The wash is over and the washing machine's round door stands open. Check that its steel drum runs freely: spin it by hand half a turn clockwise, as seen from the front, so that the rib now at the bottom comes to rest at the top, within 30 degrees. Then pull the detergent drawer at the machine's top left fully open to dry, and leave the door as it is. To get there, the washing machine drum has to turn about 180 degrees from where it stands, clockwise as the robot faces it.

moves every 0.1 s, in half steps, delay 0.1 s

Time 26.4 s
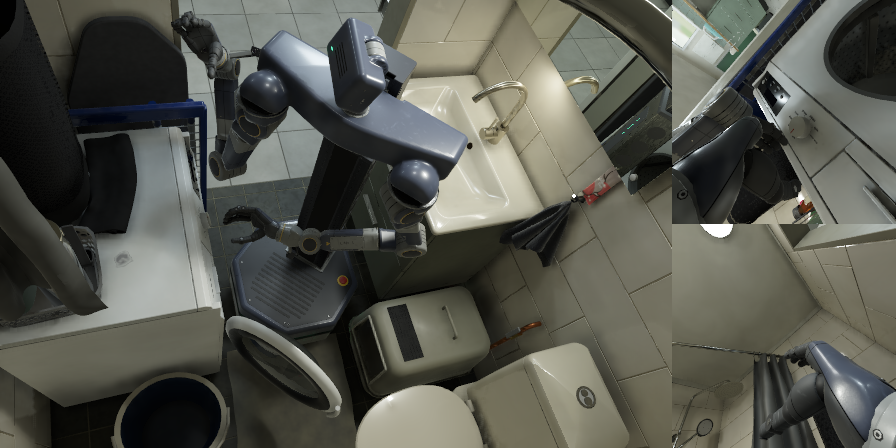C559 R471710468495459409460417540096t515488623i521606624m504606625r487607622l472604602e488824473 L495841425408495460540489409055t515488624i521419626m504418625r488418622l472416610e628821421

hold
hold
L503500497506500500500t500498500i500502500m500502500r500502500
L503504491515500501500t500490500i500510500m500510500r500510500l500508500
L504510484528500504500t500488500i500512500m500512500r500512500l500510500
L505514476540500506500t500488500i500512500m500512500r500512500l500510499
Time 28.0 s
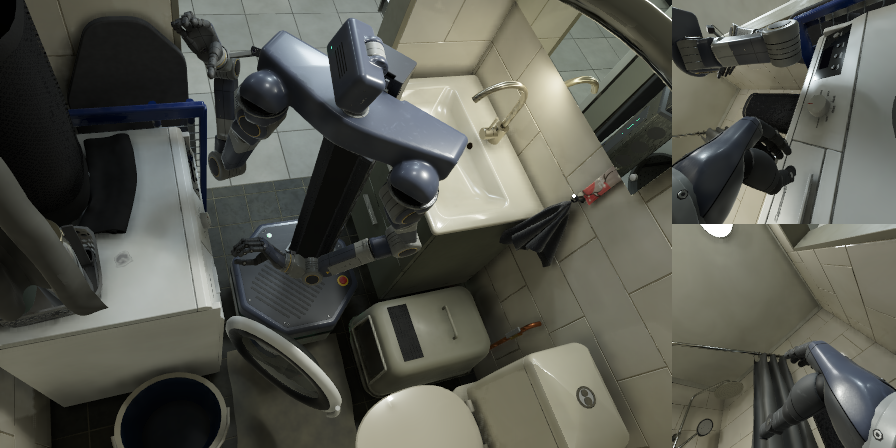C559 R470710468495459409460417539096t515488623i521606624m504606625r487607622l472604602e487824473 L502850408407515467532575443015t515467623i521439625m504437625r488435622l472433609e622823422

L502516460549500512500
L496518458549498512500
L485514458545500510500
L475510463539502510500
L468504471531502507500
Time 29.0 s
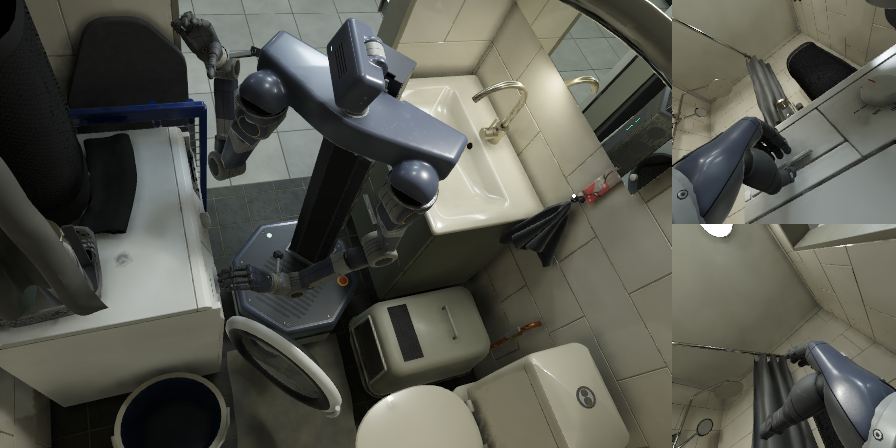C559 R470710468495459409460417539096t515488623i521606624m504606625r487607622l472604602e487824473 L493856393403517482517598503020t515470624i521436626m504436625r488435622l472433609e605827415

L502498501
hold
hold
L498500499
L494500498
L492500497
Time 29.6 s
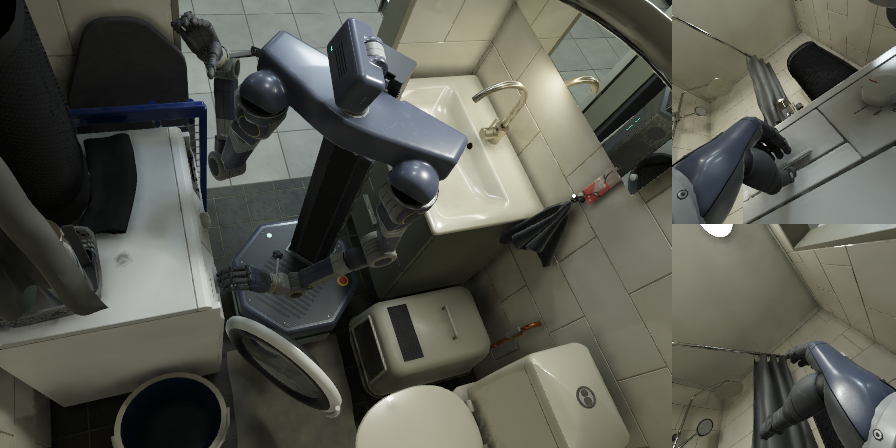C559 R470710468495459409460417539096t515488623i521606624m504606625r487607622l472604602e487824473 L492856393403518482517598503020t515470624i521436626m504436625r488435622l472433609e604827415

L492500497
L494500498
L494498498
L502498501
hold
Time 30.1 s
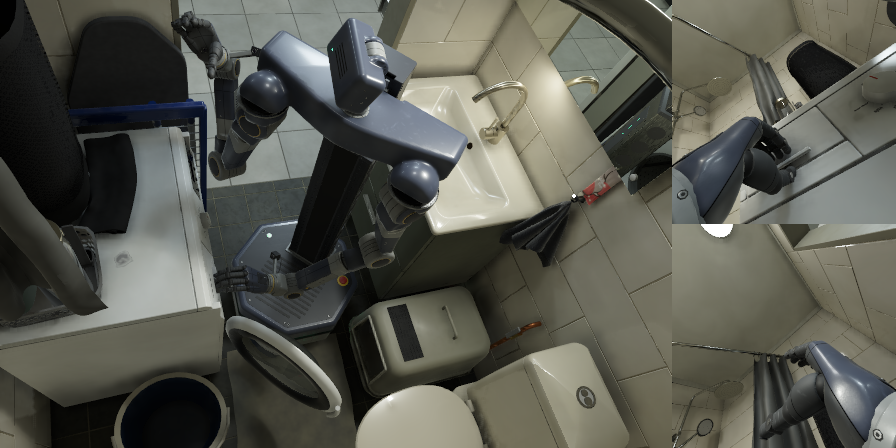C559 R471710468495459409460417539096t515488623i521606624m504606625r487607622l472604602e487824473 L491856392403518482517598503019t515470624i521436626m504436625r488435622l472433609e603828414

hold
hold
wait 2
L500498500t500495500i500506500m500504500r500505500l500505500
L498498499
Li500506500m500504500r500505500l500505500
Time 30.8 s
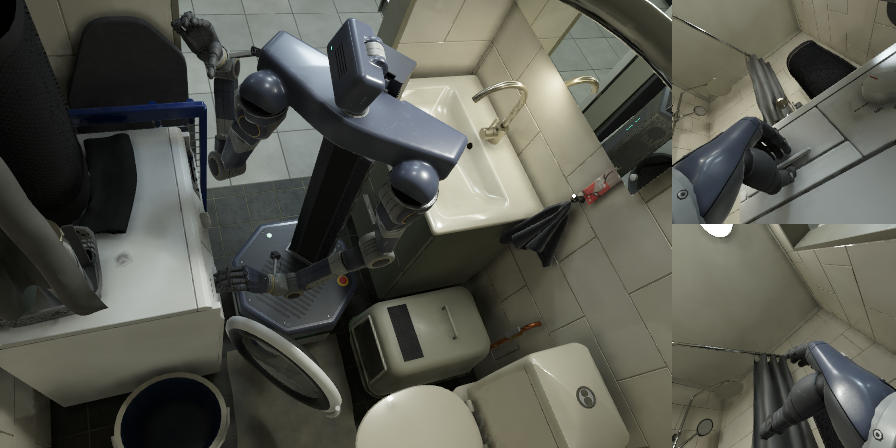C559 R470710468495459409460417539096t515488623i521606624m504606625r487607622l472604602e487824473 L491856392403518482517598503019t515470624i521437626m504436625r488436622l472434609e603828414

L498500499t500496500i500506499m500504500r500505500l500505500
Lt500496500i500506500m500504500r500505500l500505500
Li500506500m500505500r500506500l500505500
Lt500501500i500500499m500505500r500506500l501505500
Li500499499m500505500l501504500
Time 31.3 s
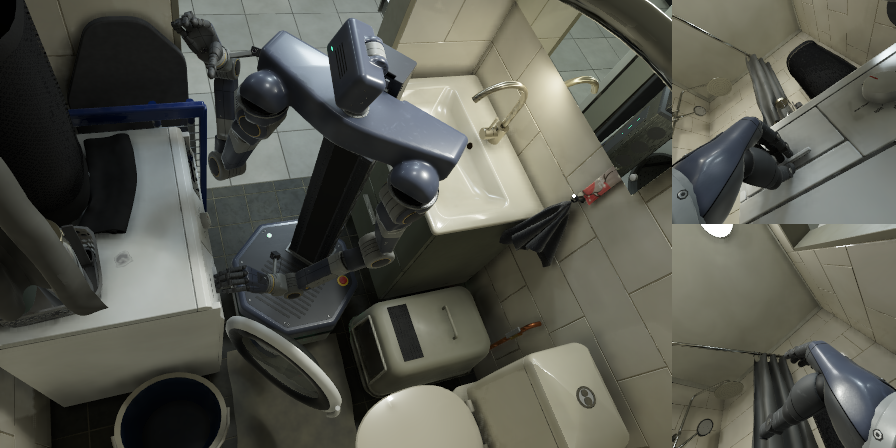C559 R471710468495459409460417539096t515488623i521606624m504606625r487607622l472604602e487824473 L490856392403518482517598503006t515465625i521444626m504443625r488444622l472443609e603828414

L502500501t500497499i500504499m501500500r500502499l500505500
L510502502t500490497i500508499m500500499r500503499l500504500
L519502505m500501499
L531502509t500491498i499508498m500502499
L543502511t501493498i499509496r501505498
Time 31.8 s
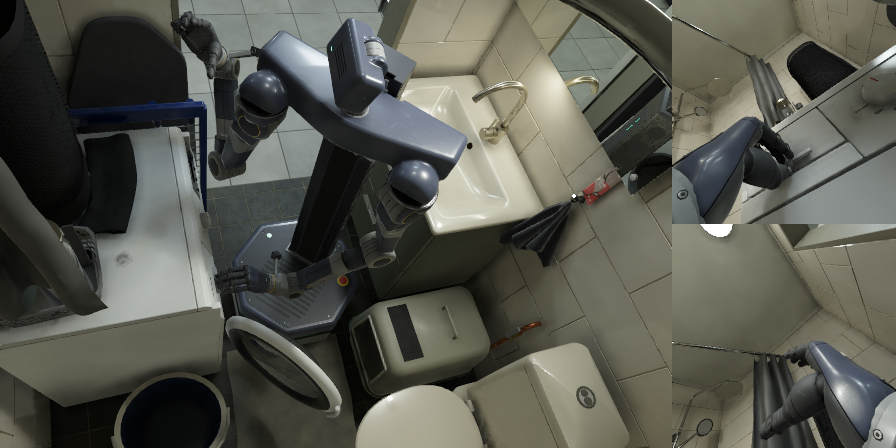C559 R470710468495459409460417539096t515488623i521606624m504606625r487607622l472604602e487824473 L492856393403517482517598503001t515461623i522446626m504445625r487446623l472449609e604827415

L548498513t501497499i499504498r501502499l500498500
L556498516t501495499i499505498m500501500
L550500514t501494498
L527500508t501493498i499507498m500501499
Lt502492497m500502499
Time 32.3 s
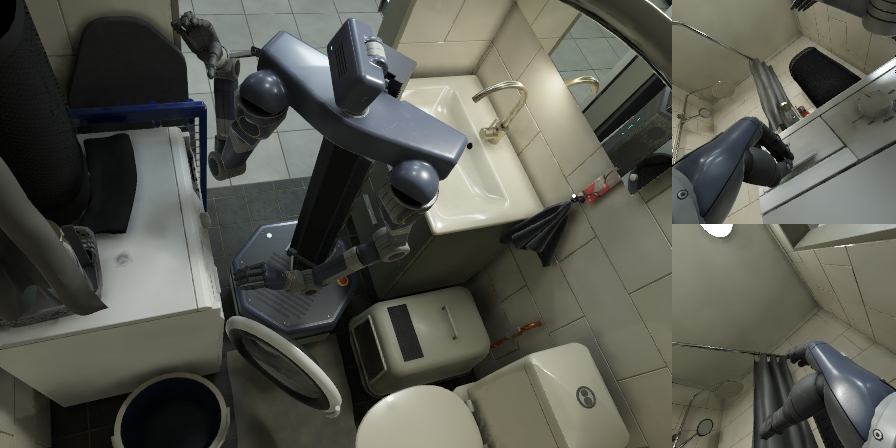C559 R471710468495459409460417539096t515488623i521606624m504606625r487607622l472604602e487824473 L505856396403518482518598503000t514458623i521449625m504447625r488450621l472448609e615826420

Lt502491497i500508497
Lt502495498i500507497m500501500
L496500499t502497499i500504498m500499500r499498500l500498500
L491498497t501505501i500494501m500494501r499492501l499494500
L477498494t500512501i501486501m500490501r500492500l500491500
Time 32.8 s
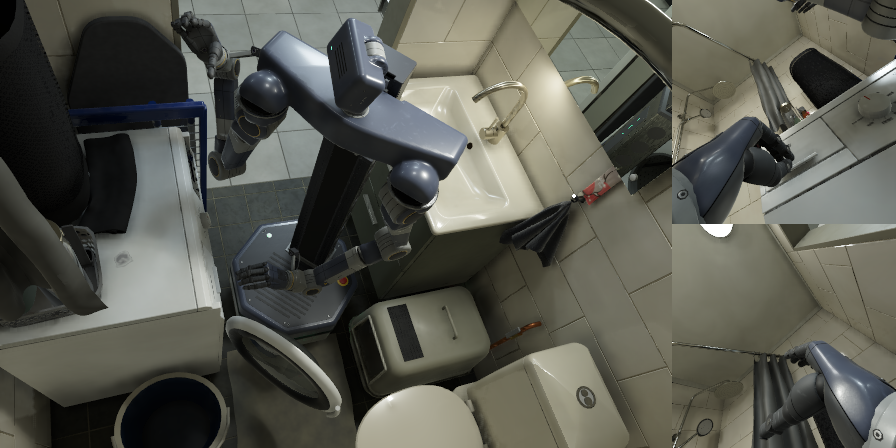C559 R470710468495459409460417539096t515488623i521606624m504606625r487607622l472604602e487824473 L505856396403518482517598503000t514457623i522449625m504448624r488450621l472447609e615826420

L463500491t500513501i500490500m500490501r500488501l500489500
L457500489i500492499
L460500487t500504501i499497499l500495500
L469500491
L482500496
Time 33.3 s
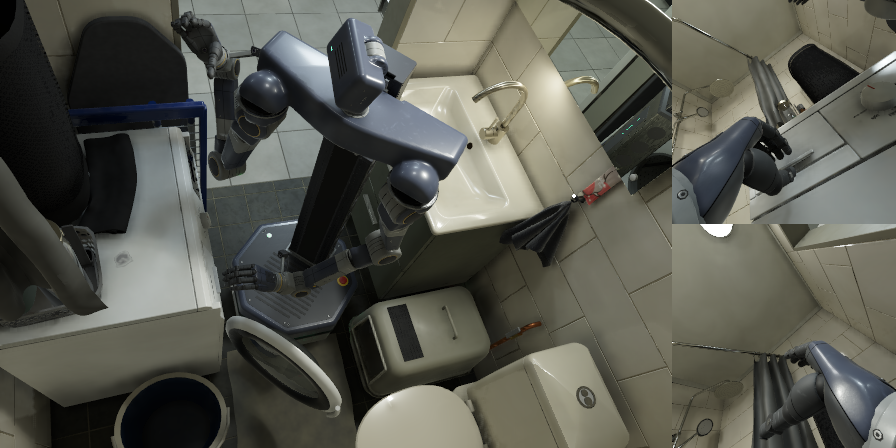C559 R470710468495459409460417539096t515488623i521606624m504606625r487607622l472604602e487824473 L495856393403517482517598503019t515470624i522437625m504437625r487437622l472435609e607827416

L492498499
hold
hold
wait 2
L500500500
L496500499
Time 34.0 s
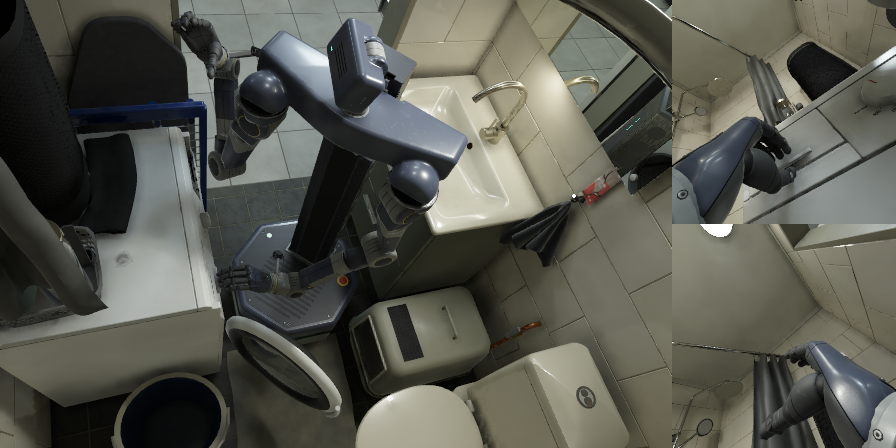C559 R470710468495459409460417539096t515488623i521606624m504606625r487607622l472604602e487824473 L492856393403518482517598503019t515470625i521436625m504436625r487436622l472434609e605827415

L494500498
L492500497
L492500497
L494500498
L492498497
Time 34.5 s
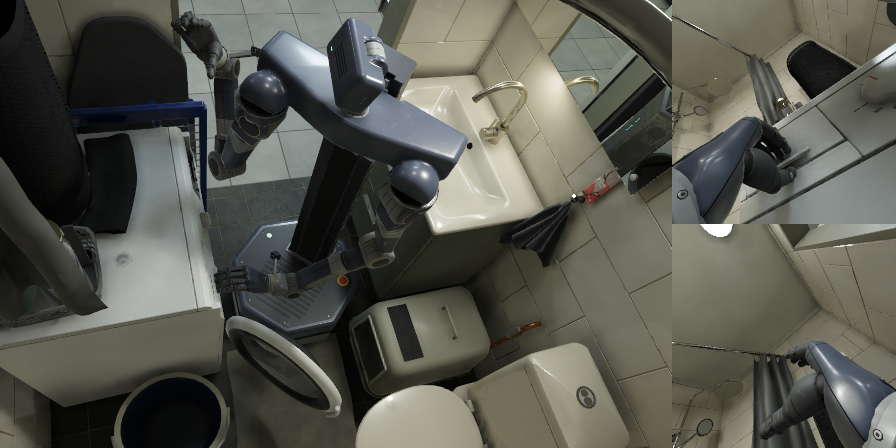C559 R470710468495459409460417539096t515488623i521606624m504606625r487607622l472604602e487824473 L491856392403518482517598503019t515470624i521436625m504436625r487436622l472434609e603828414

L489498496
L502498501
hold
hold
hold
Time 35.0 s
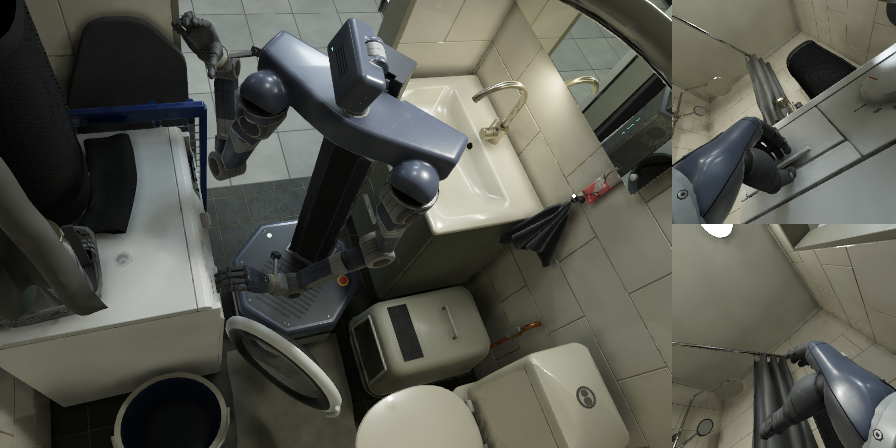C559 R470710468495459409460417539096t515488623i521606624m504606625r487607622l472604602e487824473 L491856392403518482518598503019t515470625i521436625m504436625r487436622l472434609e603828414

hold
L500500500t501500500
Lt501494500i500504500m500505500r500506500l500505500
L498498499
L496498499501500503500t500495500i500504500m500505500r500506499l501505500
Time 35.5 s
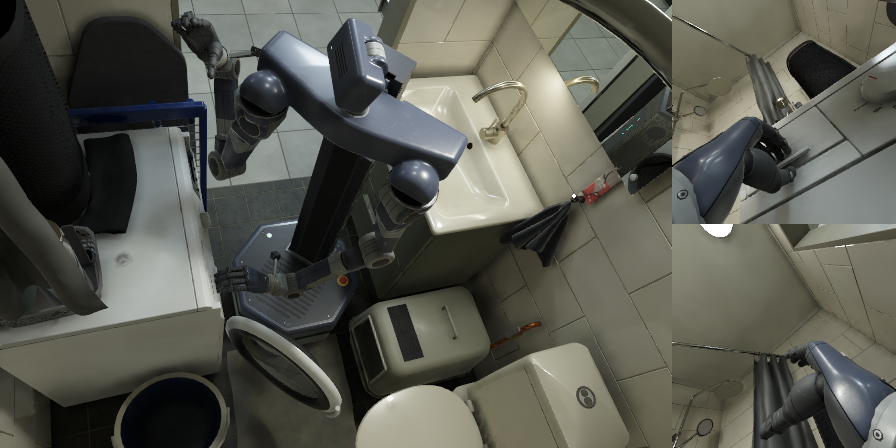C559 R471710468495459409460417539096t515488623i521606624m504606625r487607622l472604602e487824473 L491856392403518482517598503015t515468625i521438625m504439625r487439622l472436609e603828414

L496498499t500495500i500504500m500505500r500506499l501505500
L494498498t500495500i500504500m500505500r500506500l500505500
Lt500495500i500504500m500505500l500505500
Lt500500499i500505500m500500499r500499500l500505500
Li500505500m500499499
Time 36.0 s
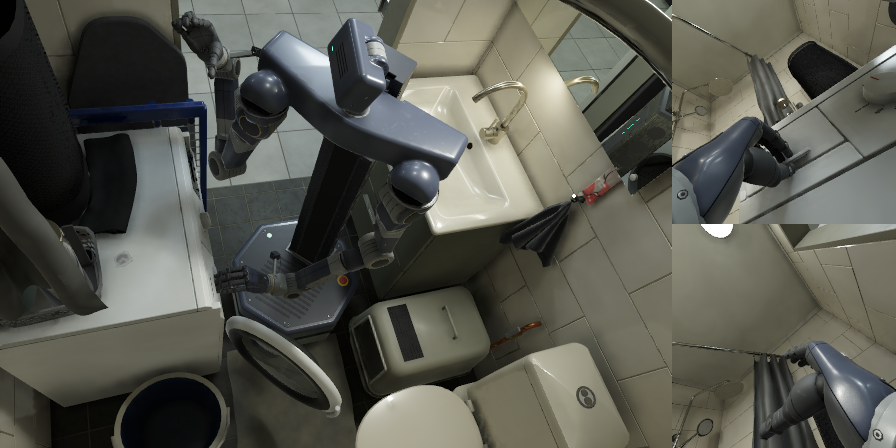C559 R471710468495459409460417539096t515488623i521606624m504606625r487607622l472604602e487824473 L490856392403517482516599503006t515465625i521443625m504444626r487445623l472443609e602828414

Lt500491498i500502499m500502499r501503499l500503500
Lt501478493i499508496m500507498r501503499
Lt503466486i499515493m500510497r501505498
Lt504462481i499518492m501511495r501506497
hold
